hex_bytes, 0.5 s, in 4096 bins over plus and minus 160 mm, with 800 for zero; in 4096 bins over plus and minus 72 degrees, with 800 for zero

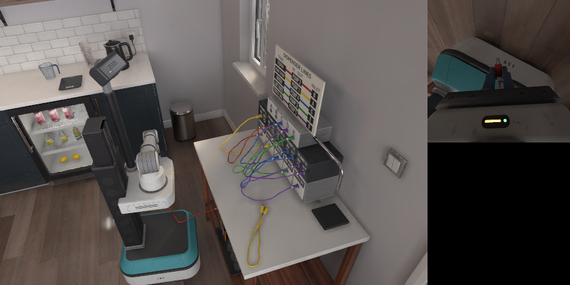R -528 1771 1482, -18 89 -43, 80 39 46, 15. Base. Camera 1997, -4 63 78, 100 6 0

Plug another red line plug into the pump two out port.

7ED7D85287F87F7816FFF800800800
